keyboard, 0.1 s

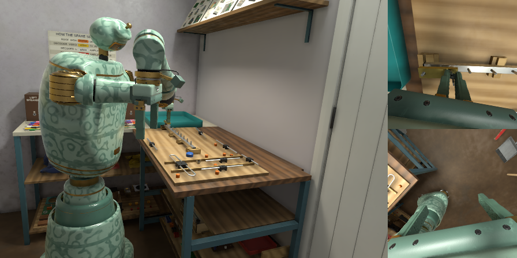R -115 169 692, 0 100 0, -13 0 -99, 110. L -147 351 1706, 0 100 0, 20 0 -98, 12. Base. Camera 440, 1 23 97, 100 -6 0

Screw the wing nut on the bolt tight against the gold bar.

L> e3 x12
